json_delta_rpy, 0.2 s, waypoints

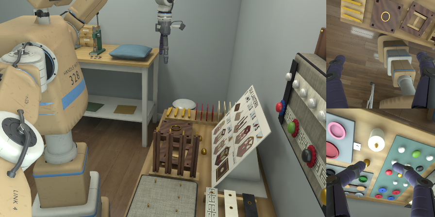R 151 -804 118, 22 -1 -98, 6 100 1, 48, tips 0 -36 146, 0 29 146. L 434 186 380, 0 0 -100, 0 -100 0, 126, tips 0 75 146, 0 -74 147. Base. Camera 257 -926 668, 15 89 -43, 99 -15 3

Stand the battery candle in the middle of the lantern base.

{"right": {"position": {"x": -17.4, "y": -11.5, "z": -12.9}, "rotation": {"roll": -0.1, "pitch": -1.0, "yaw": 0.0}, "grip": 0.40, "thumb": {"thumb_x": 0.0, "thumb_y": 0.8, "thumb_z": 0.9}, "index": {"index_x": 0.0, "index_y": 4.3, "index_z": 0.8}}, "left": {"position": {"x": -0.4, "y": -0.2, "z": 0.5}, "rotation": {"roll": 0.0, "pitch": -0.1, "yaw": 0.0}}, "base": {"forward": 0.3, "left": -0.5, "turn_left": 0.1}}
